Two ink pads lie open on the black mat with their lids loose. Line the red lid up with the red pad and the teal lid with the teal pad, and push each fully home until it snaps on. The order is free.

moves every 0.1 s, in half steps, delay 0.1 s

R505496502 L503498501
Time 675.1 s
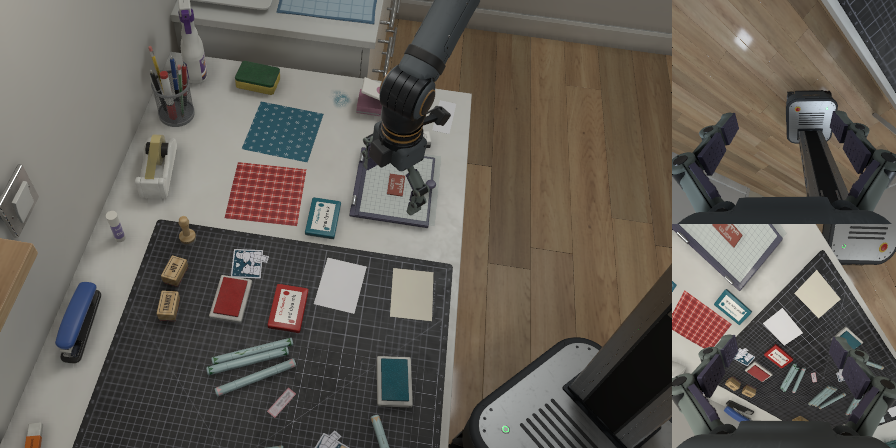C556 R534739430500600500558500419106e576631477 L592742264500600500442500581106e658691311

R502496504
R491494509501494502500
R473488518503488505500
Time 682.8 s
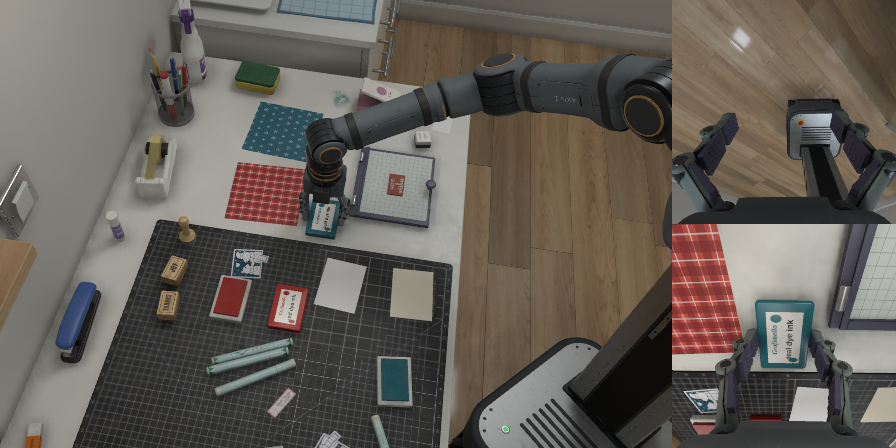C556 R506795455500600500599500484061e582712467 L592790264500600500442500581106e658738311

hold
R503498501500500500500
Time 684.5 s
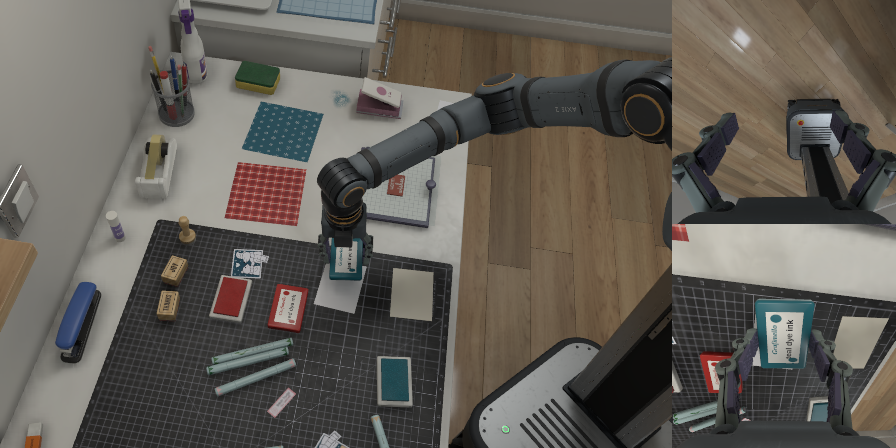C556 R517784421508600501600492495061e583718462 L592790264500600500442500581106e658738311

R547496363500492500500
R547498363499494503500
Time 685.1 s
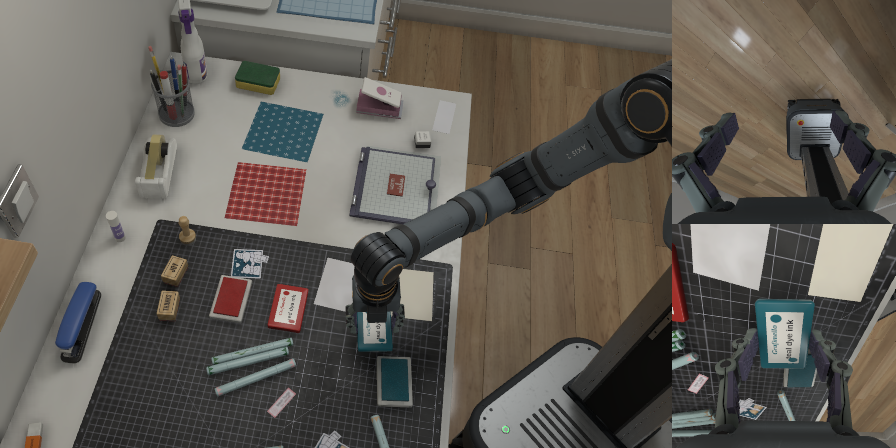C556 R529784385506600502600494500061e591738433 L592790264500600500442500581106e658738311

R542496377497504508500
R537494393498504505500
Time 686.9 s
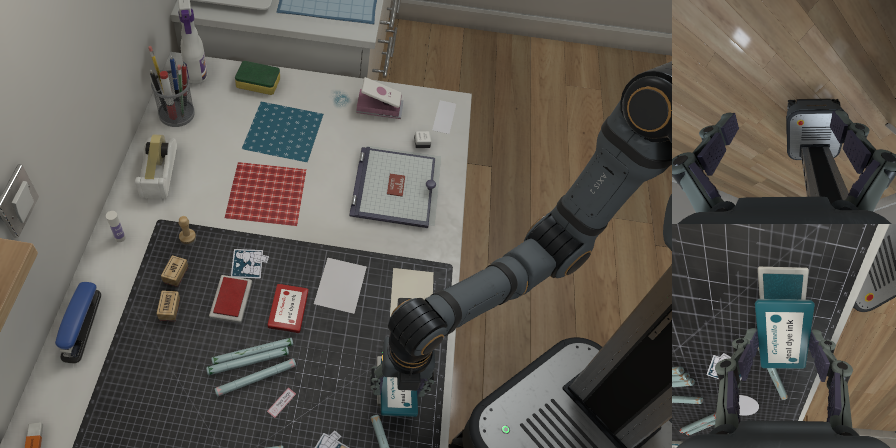C556 R538784359500600500600500497061e603742405 L592790264500600500442500581106e658738311

R500508527
R500514536
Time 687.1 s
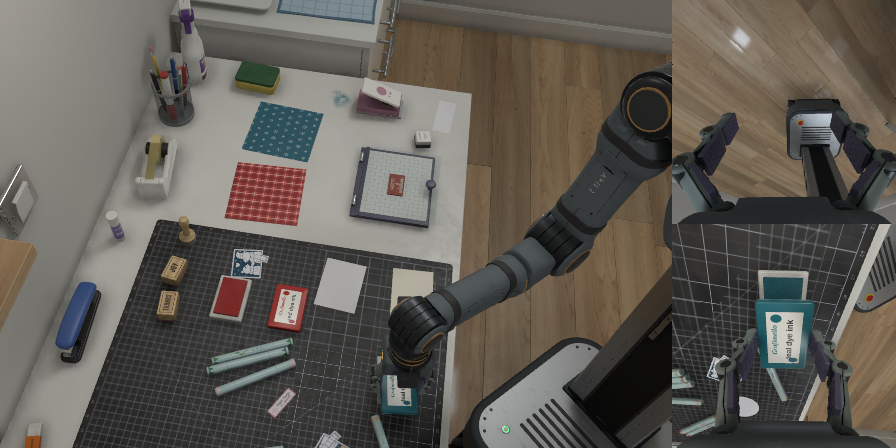C556 R538785360500600500600500497061e603742406 L592790263500600500442500581106e658738311

R500520536500502500500
R500524531
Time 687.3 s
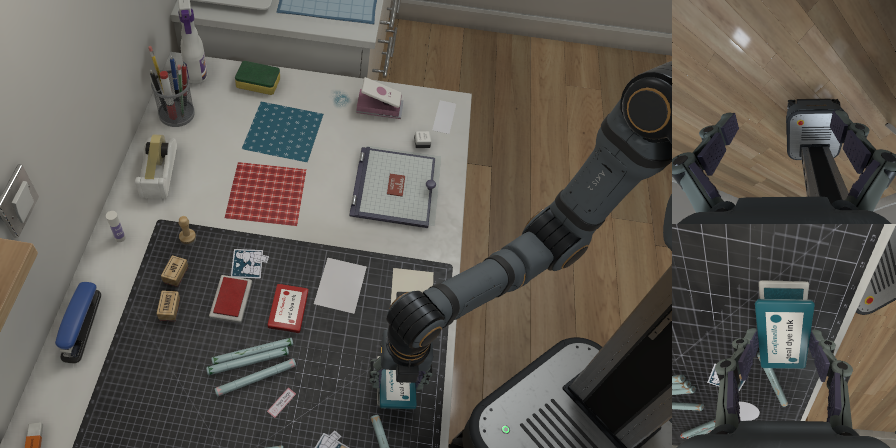C556 R538786363500600500600500497061e603743409 L592790264500600500442500581106e658738311

R501526520
R500524509
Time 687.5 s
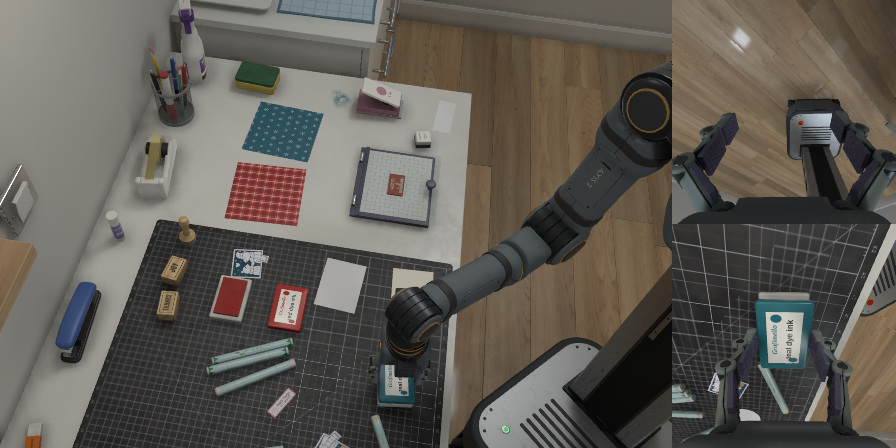C556 R538789366500600500600500496061e603743412 L592790264500600500442500581106e658738311

R501520502
R503518501
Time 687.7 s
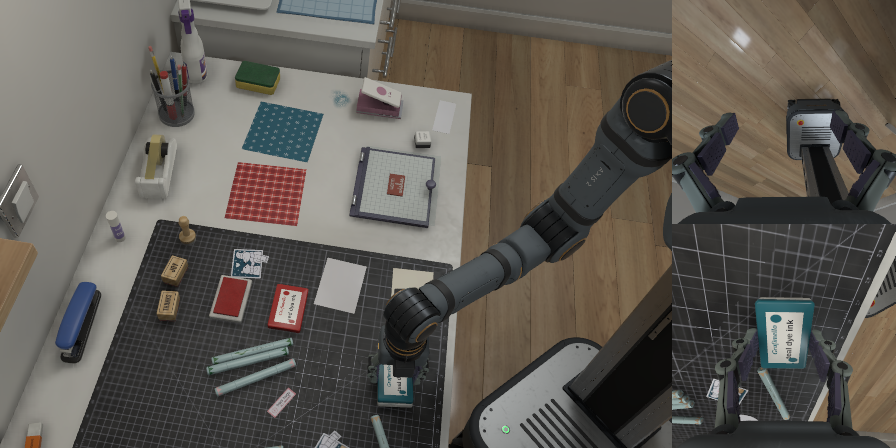C556 R537791366500600500600500496061e603743413 L592790264500600500442500581106e658738311

R503514501
R503518501
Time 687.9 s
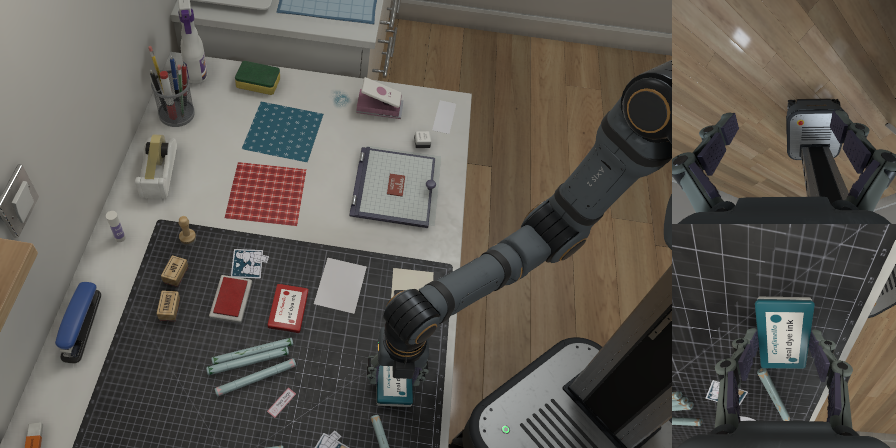C556 R537791366500600500600500496061e603743413 L592790264500600500442500581106e658738311

R503518501
R503518501
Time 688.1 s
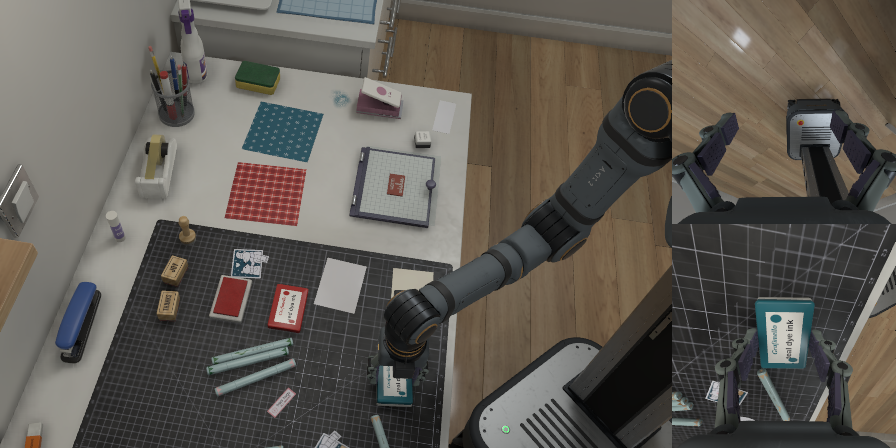C556 R537792366500600500600500496061e603743413 L592790264500600500442500581106e658738311

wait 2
R503510501
R503502501502500499517
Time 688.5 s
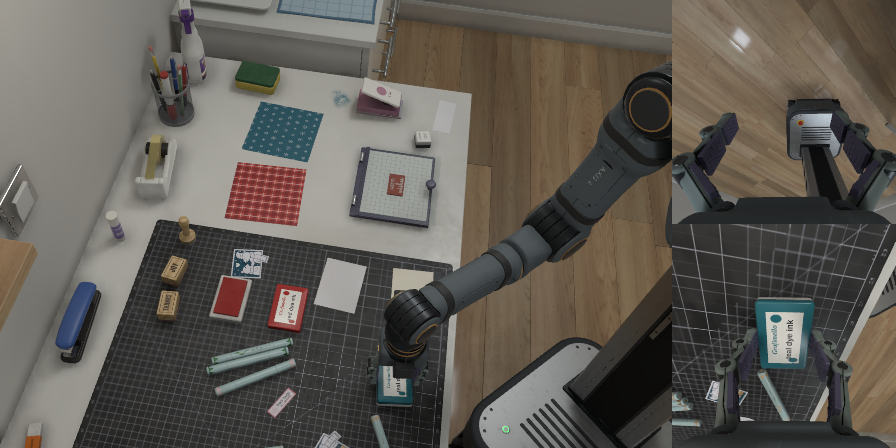C556 R537792366500600500600500496061e603743413 L592790264500600500442500581106e658738311

R503500501
hold
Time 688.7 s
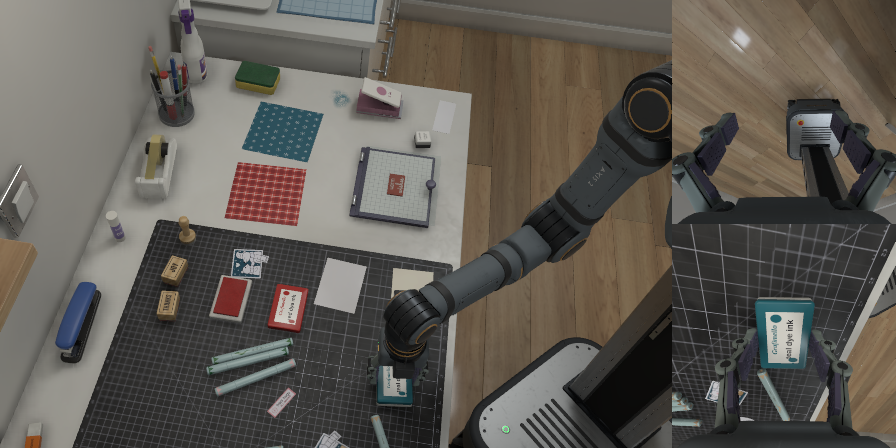C556 R537792366500600500600500496061e603743413 L592790264500600500442500581106e658738311

hold
hold
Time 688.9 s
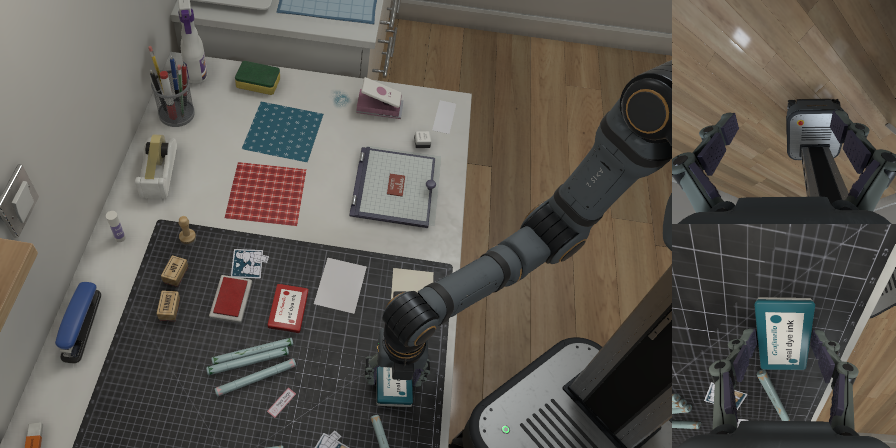C556 R537792366501600501600499496074e603744412 L592790263500600500442500581106e658738311

hold
hold
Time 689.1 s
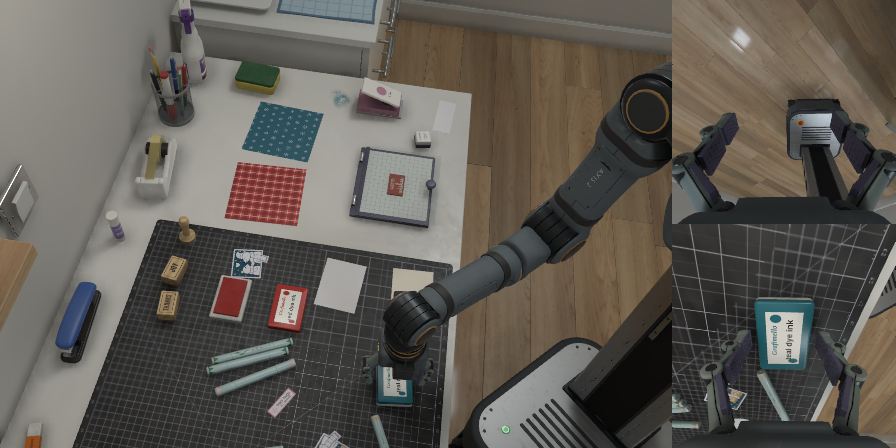C556 R537792366500600501600500496078e603743413 L592790263500600500442500581106e658738311

hold
R501490502
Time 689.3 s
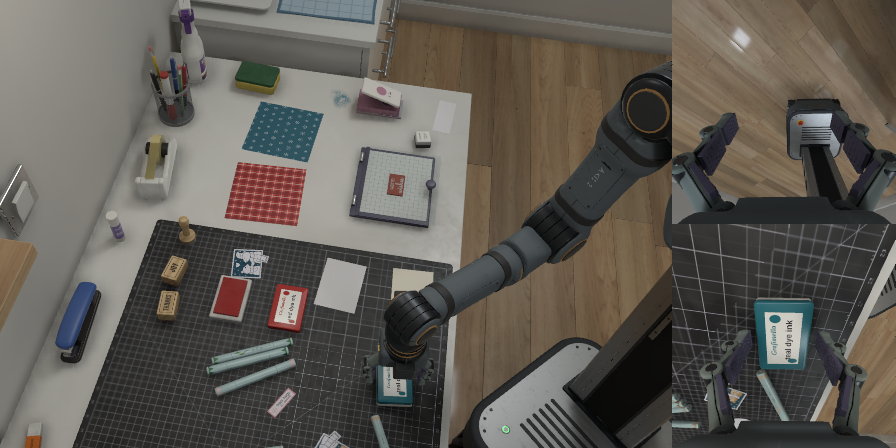C556 R538792366500600501600500496078e603743413 L592790264500600500442500581106e658738311

R499480503498498501500
R489466510500490504500
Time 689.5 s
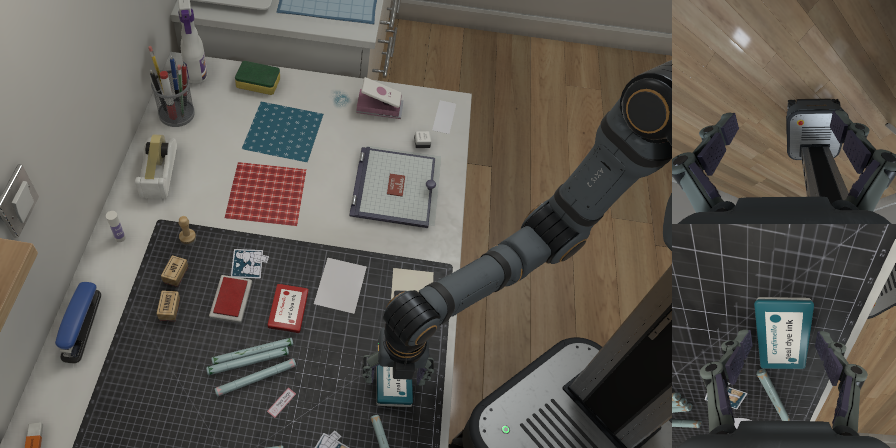C556 R537791366500600501600500496078e603743413 L592790263500600500442500581106e658738311

R476460519502480508505
R452458535506462517500
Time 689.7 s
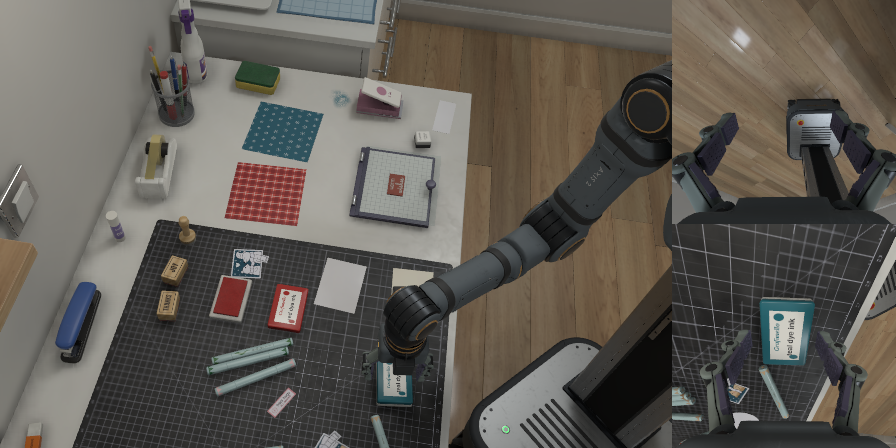C556 R536787367498600501600502502079e602743414 L592790264500600500442500581106e658738311

R430464552510444524509
R410472566515428531500
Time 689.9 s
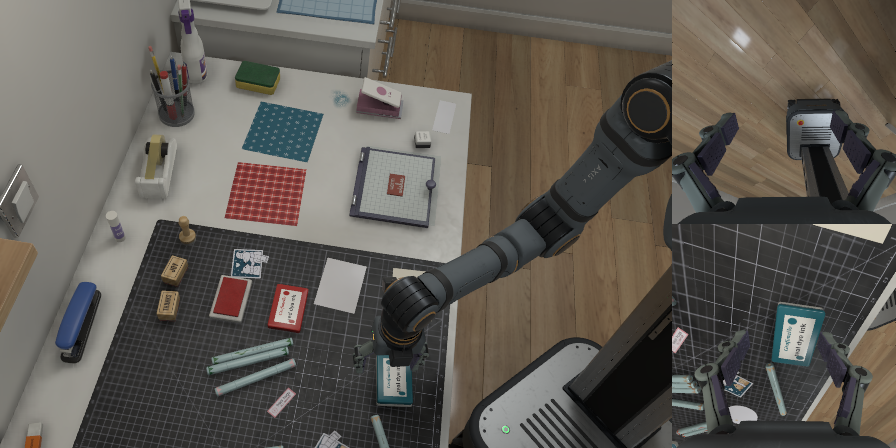C556 R532785370493600502599506512085e601743415 L592790264500600500442500581106e658738311

R398480574520418532504
R394488579527414533500
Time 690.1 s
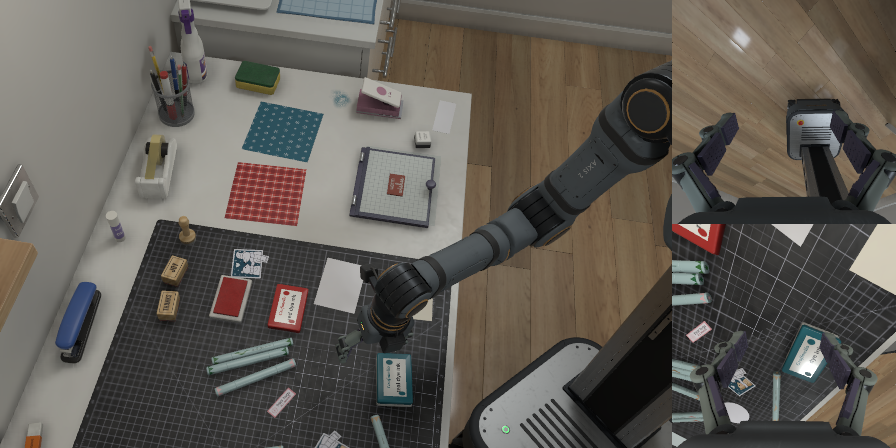C556 R523782376483599504593514535089e598742420 L592790264500600500442500581106e658738311

R394494579532412533505
R396502578536414533500
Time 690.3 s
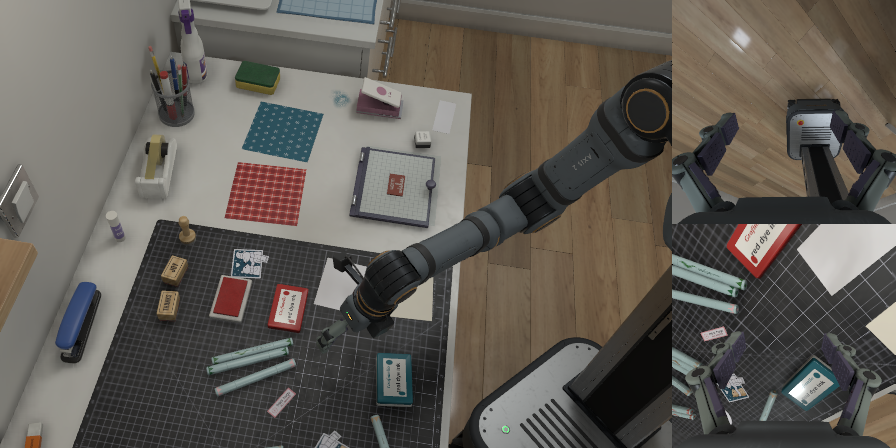C556 R513782383472596506578519560092e595741425 L592790264500600500442500581106e658738311

R397506575540416532503
R405510569541424529500
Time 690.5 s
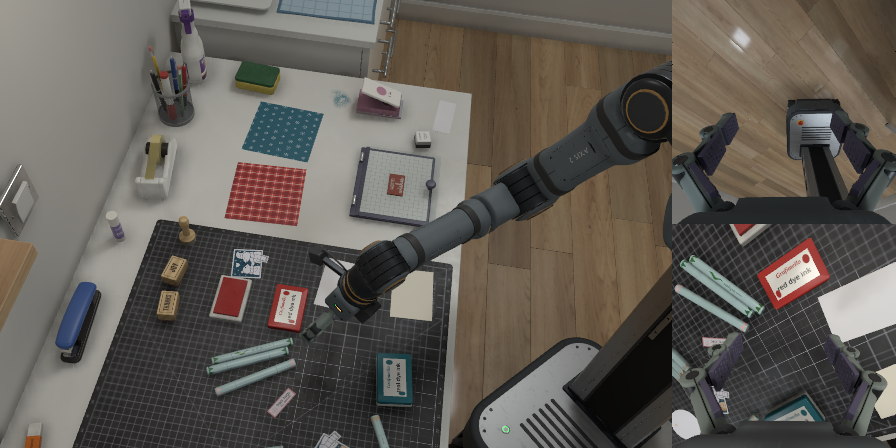C556 R504782390462592508557517580097e593739431 L592790264500600500442500581106e658738311

R418510560537434526500
R440510545530452521500
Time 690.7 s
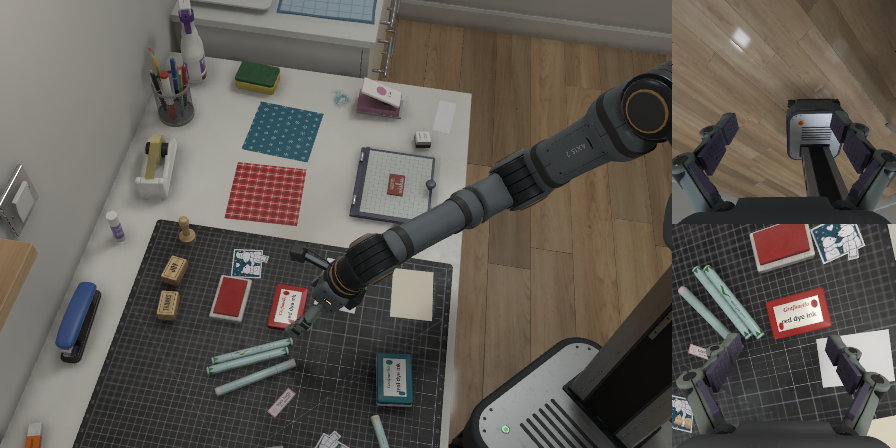C556 R495783396452587509535510593098e591737435 L592790264500600500442500581106e658738311

R462506532520468514500
R481504516511482508500
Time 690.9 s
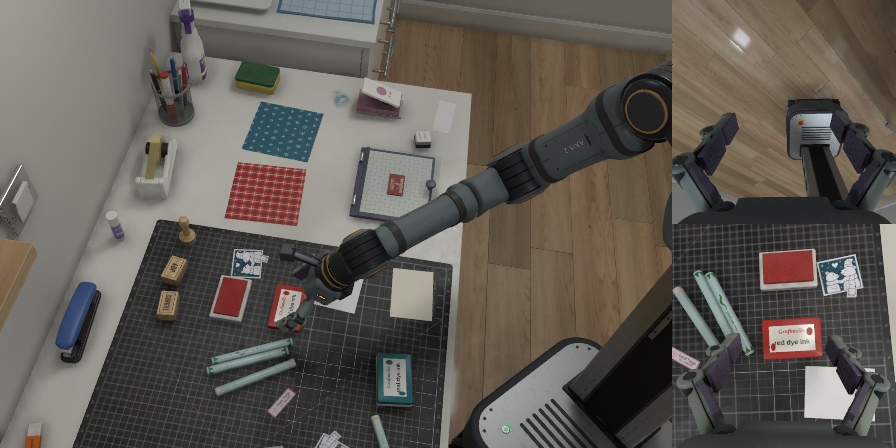C556 R489784400446584509521503598098e590736437 L592790264500600500442500581106e658738311

R495500507504492505500
hold
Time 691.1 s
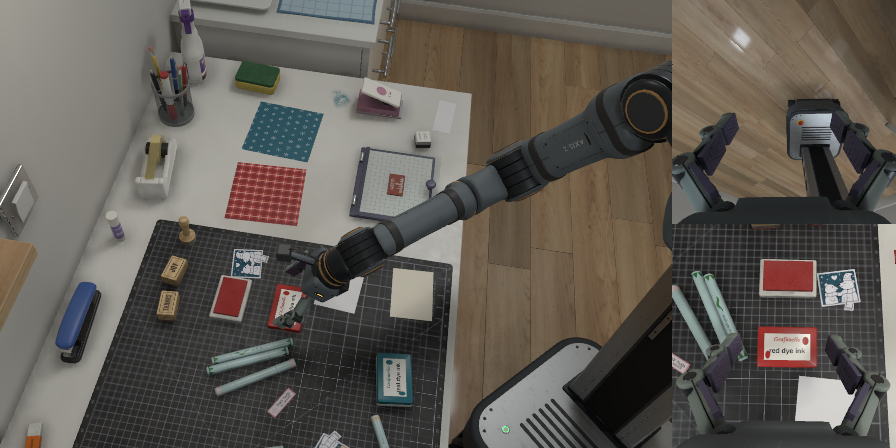C556 R488784401444582508516501599098e590736438 L592790264500600500442500581106e658738311

hold
hold
